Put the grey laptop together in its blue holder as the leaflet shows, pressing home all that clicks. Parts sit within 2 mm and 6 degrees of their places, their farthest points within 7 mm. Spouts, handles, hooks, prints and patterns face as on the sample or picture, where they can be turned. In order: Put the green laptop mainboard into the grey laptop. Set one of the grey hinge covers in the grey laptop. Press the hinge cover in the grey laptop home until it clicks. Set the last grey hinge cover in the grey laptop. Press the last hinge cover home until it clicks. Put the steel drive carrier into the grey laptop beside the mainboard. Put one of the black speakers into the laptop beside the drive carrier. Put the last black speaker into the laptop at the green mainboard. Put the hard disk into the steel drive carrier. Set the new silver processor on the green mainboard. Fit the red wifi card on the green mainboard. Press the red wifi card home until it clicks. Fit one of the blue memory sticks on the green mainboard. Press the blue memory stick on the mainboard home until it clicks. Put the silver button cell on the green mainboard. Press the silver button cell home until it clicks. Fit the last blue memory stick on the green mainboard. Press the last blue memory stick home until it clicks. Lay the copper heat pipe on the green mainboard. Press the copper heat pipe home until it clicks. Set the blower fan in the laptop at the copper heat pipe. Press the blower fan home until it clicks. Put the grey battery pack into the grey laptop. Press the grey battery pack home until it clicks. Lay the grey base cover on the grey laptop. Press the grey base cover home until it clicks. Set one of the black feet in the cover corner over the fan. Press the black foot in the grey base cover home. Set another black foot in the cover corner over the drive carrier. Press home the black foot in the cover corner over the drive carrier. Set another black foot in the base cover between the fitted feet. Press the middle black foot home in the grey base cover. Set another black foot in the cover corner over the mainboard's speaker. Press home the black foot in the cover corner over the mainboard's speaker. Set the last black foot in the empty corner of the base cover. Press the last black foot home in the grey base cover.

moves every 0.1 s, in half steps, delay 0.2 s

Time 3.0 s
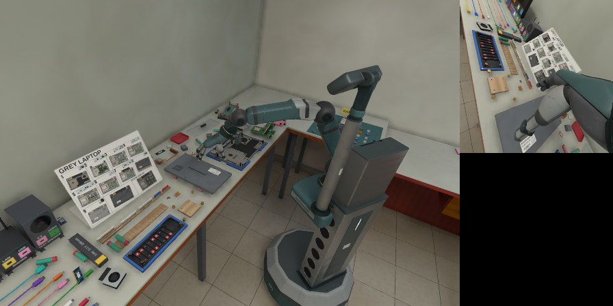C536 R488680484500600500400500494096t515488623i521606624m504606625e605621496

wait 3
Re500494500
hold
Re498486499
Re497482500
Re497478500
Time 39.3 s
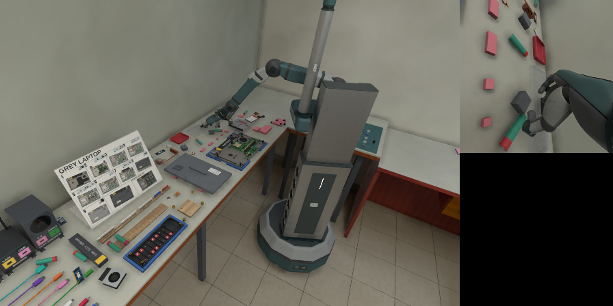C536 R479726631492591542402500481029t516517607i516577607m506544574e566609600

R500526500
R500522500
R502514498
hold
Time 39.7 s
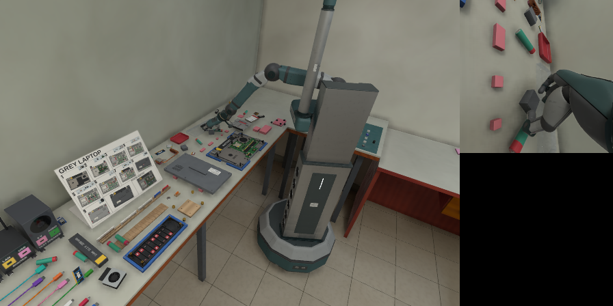C536 R479732631492591542402500481029t516517607i516577607m506544574e565615601

R500500500
hold
Rt500505500i500495500
hold
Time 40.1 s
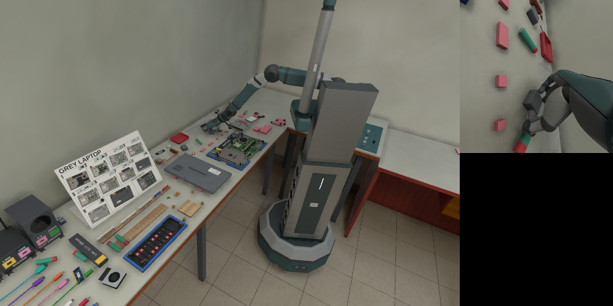C536 R479734631492591542402500481029t516517607i516577607m506544574e565616601

Ri500495500
Rt501503500i501495501
Rt500501500i500498500
Rt500499499
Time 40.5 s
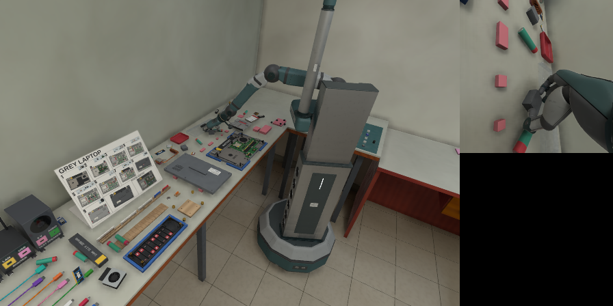C536 R479734631492591542402500481022t516521607i517573607m506544574e565616601

Rt500502499i501497498m500500497
hold
Rt500505499i500495499m500500497
Rm500500497
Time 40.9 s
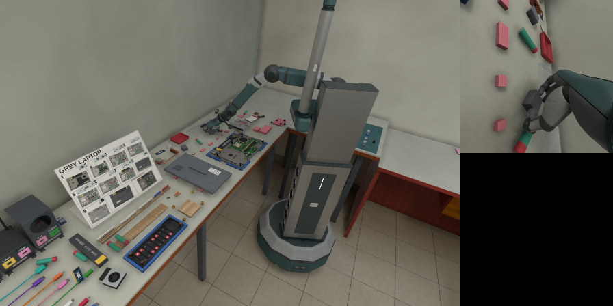C536 R479734631492591542402500481021t516521606i517571607m506544572e565616601

Ri500495499m500500497
Rm500500497
Rm500500497
R500498500
R500492500m500500497
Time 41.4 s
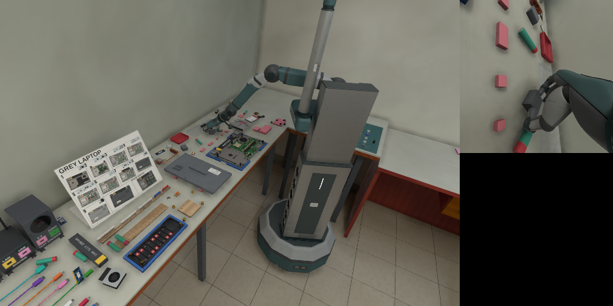C536 R479734631492591542402500481020t516522606i517571608m506544568e565616601

R500482500
R500468500m500500497
R502456500
R502434500
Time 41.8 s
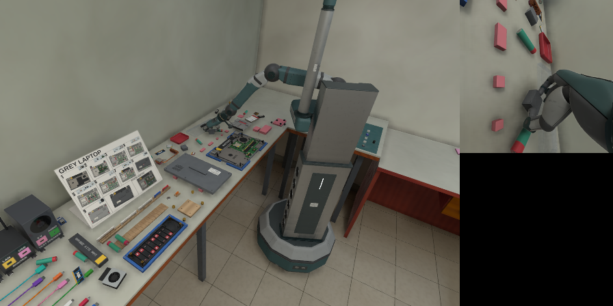C536 R479732631492591542402500481020t516522606i517571608m506544565e565615600

R502418500
R500426500
R500448500
R500474502
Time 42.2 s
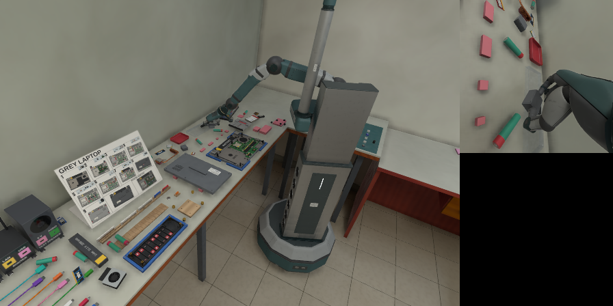C536 R479719631492591542402500481020t516522606i517571608m506544563e567603600

hold
R502498500
hold
hold
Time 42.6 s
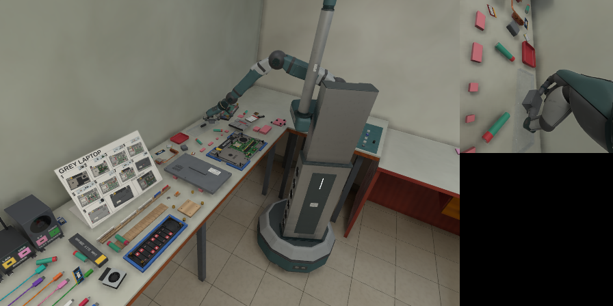C536 R479712631492591542402500481020t516522606i517571608m506544563e568598599

R500500500 B499500499
B495500495
B488500488
B478500481
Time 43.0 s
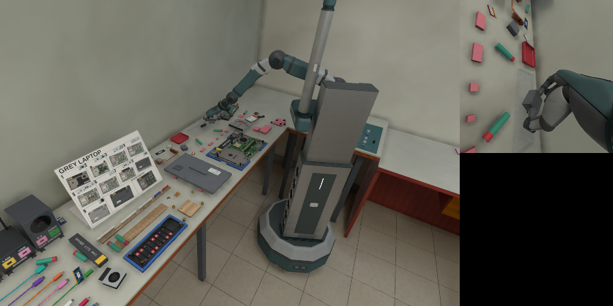C536 R480712631492591542402500481020t516522606i517571608m506544563e568597599

B468500476
B460500471
B453501463
R502500502 B446501455
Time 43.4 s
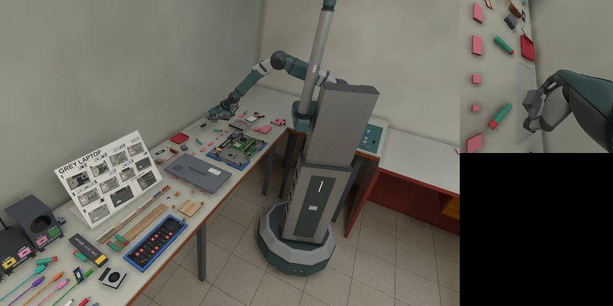C536 R484712635495591542401500488020t516522606i517571608m506544563e570597596

B440502449
R500498498500500500500 B436502443
R500500500 B432503438
R500500502 B430503435
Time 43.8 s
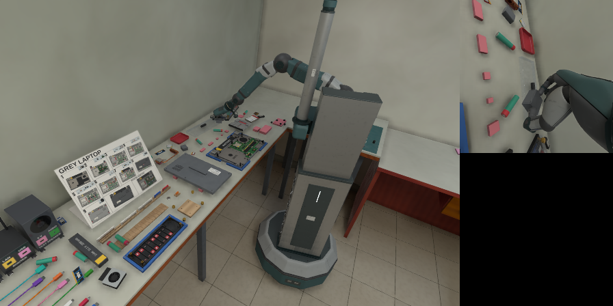C536 R493712634501591542400500502020t516522606i517571608m506544563e573597584

B430503434
B430503434
B432503434
B434503436
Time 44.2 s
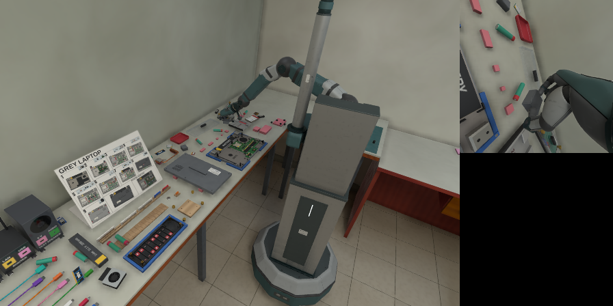C536 R506712632509591541402500521020t516522606i517571608m506544563e575597568

B439503440
B444503445
B450502452
B458501461
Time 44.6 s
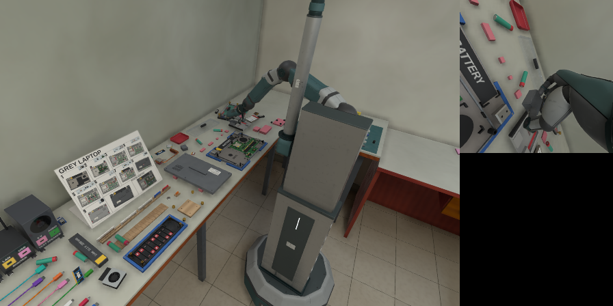C536 R518712629517591539408500539020t516522606i517571608m506544563e574597553

R500500500 B466501467
B474501474
R501500502 B483500483
R497500499
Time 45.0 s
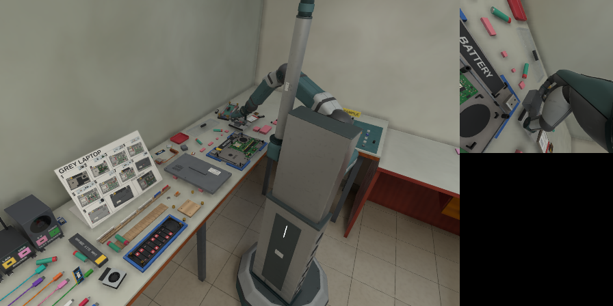C536 R525712625521591537414500550020t516522606i517571608m506544563e571597543

hold
hold
hold
hold
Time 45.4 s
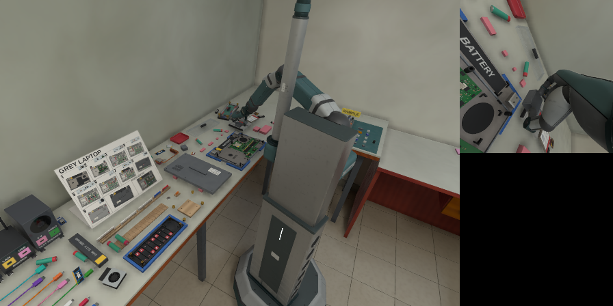C536 R526712624522591536415500552020t516522606i517571608m506544563e570598541

hold
hold
R494510509 B500500500
R487522516501500502500
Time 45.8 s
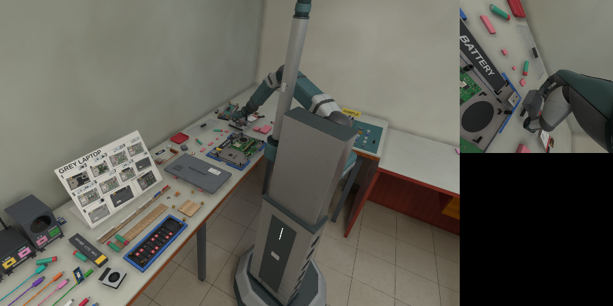C536 R526712624522591536415500553020t516522606i517571608m506544563e570598541

R487542516
R492552510501500502500
R497546502
R498532501
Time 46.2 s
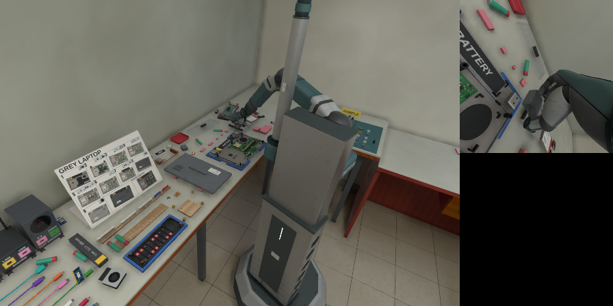C536 R525716627522591536415499553020t516522606i517571608m506544563e569604542

R500516500
hold
hold
R499498498
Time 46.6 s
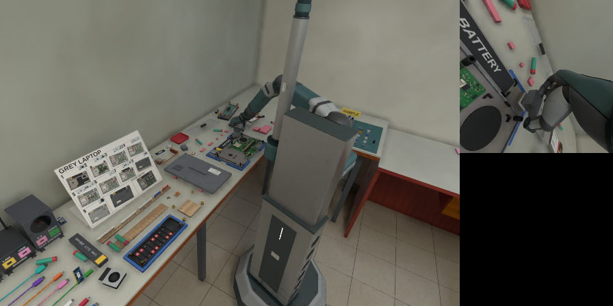C536 R524724628522591536415499553020t516522606i517571608m506544563e569611543

hold
hold
R499498498
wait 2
R500500500
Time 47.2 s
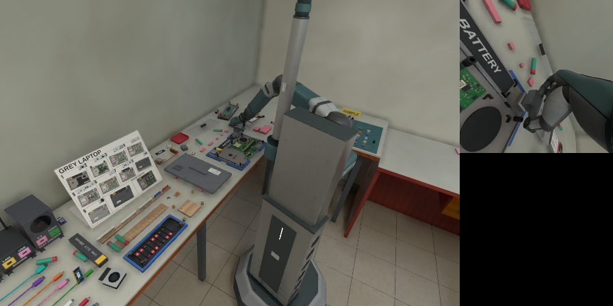C536 R524724627521591536415499553020t516522606i517571608m506544563e569610543

hold
B505500502
B517500507
B532500513
B541501516
B541501516
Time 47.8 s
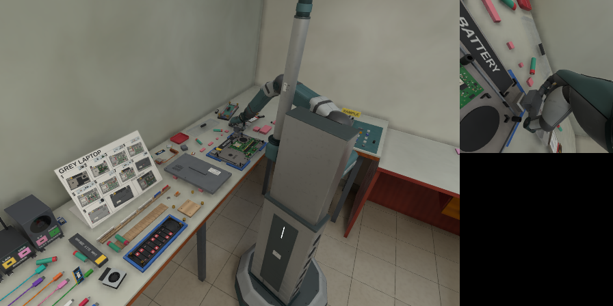C536 R524724629521590537414499551020t516522606i517571608m506544563e570610545

B529500510
B513500503
hold
hold
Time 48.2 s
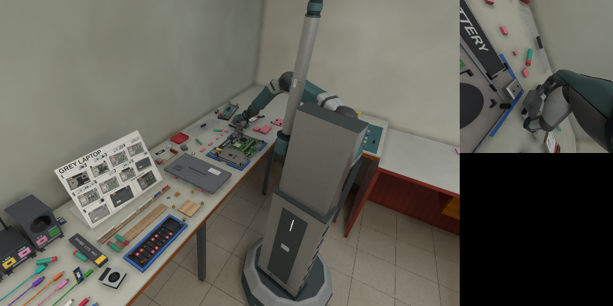C536 R529724637519591537412499548020t516522606i517571608m506544563e577610555

hold
hold
hold
hold
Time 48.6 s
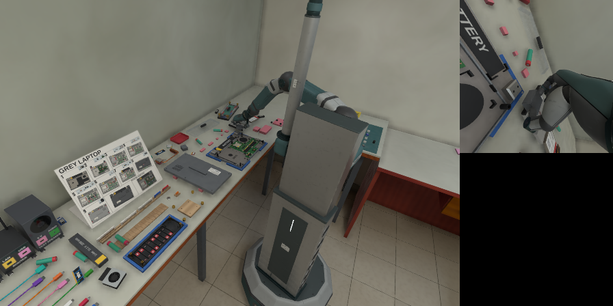C536 R528724637519591537412499548020t516522606i517571608m506544563e577610555

B498500499
B489500496
B474500490
B461500485
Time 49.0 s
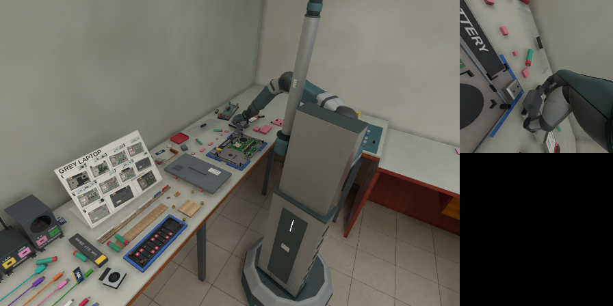C536 R528724637519591537412499548020t516522606i517571608m506544563e577610555

B457501484
B464500486
B479500493
hold
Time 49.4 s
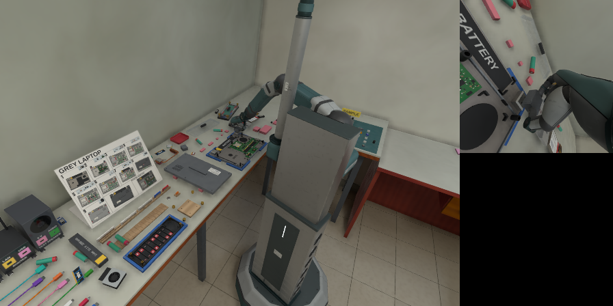C536 R524724628521591537415499552020t516522606i517571608m506544563e571610546

hold
hold
hold
hold
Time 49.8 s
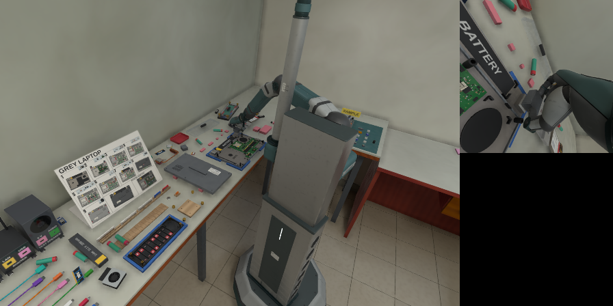C536 R523724627521591536415499553020t516522606i517571608m506544563e568610543

hold
hold
R504508502
R505516504
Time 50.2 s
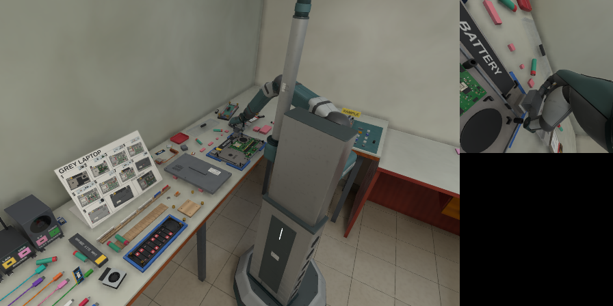C536 R523724627521591536415499553020t516522606i517571608m506544563e568610543

R505520504
R503516500500500500500
R500514500t501503500i501495498m500501500
R500514500
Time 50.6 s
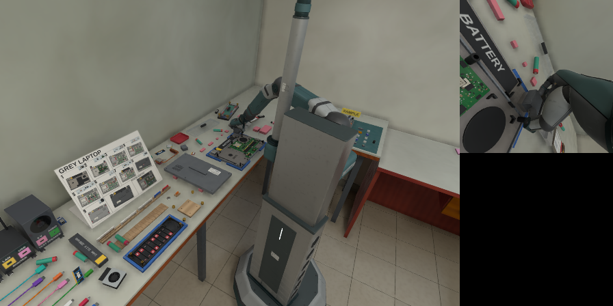C536 R524727628522591536415499553020t516522606i517571608m506544563e568613543

R502514499
R500512500
hold
hold
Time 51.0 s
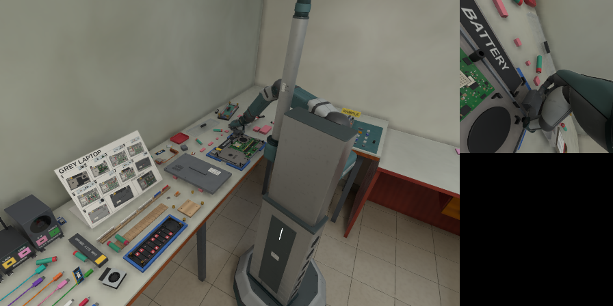C536 R524730628522591537415499553021t517521607i517570607m506545563e568616544

hold
R502502499
hold
Rt500502499i500498499
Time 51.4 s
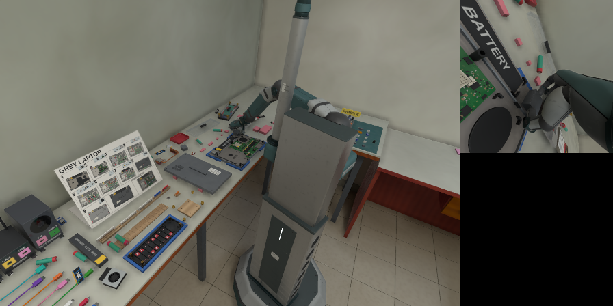C536 R524730628522591537415499553021t517521607i517570607m506545563e568617544

Rt500499500i500499500
Rt500498500i500502500
Rt498495500i500504500
Rt499495501i500505500
Rt500496500
Rt500499500i499502500m500499504
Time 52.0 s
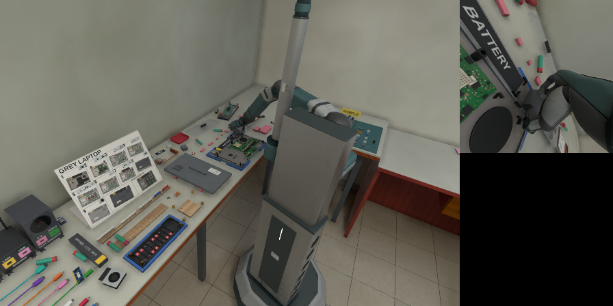C536 R524731628522591536415499553024t517519607i517573607m506545563e568617544

Rm500498507
Rm500498508
Rm500500506
Rm500501504
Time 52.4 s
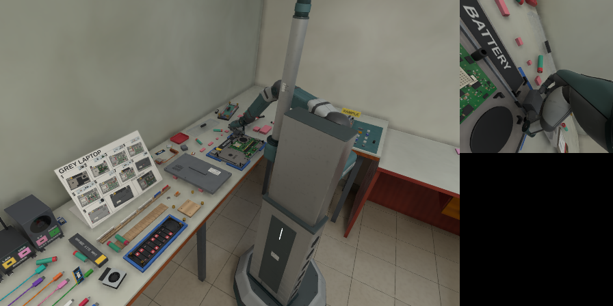C536 R524731628522591536415499553029t516516607i516576607m506544567e568617544

Rm500501503
hold
hold
hold
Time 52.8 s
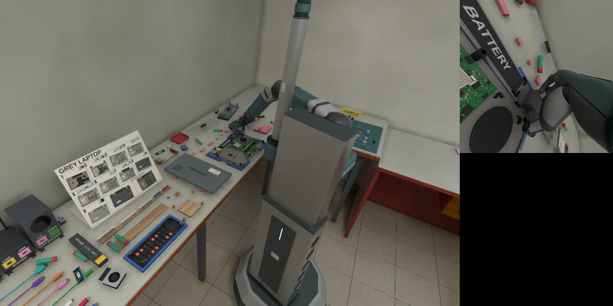C536 R524731628522591537415499553029t516516607i516576607m506544574e568617544

hold
R503500500
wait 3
R500488500t501506499i501495500
R500476500498502501500
R500476500496508505500
R501484502491512509500t500503500i500495501
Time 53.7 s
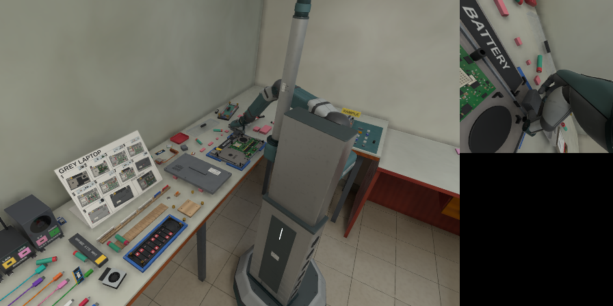C536 R524729628522591536415499553025t516519607i517574607m506544574e568616544

R501488502490514510500
R501488502490516510500t500499500i500495500
R503488500491516511500t500495500i501495500
R503488500491518511500i501495500
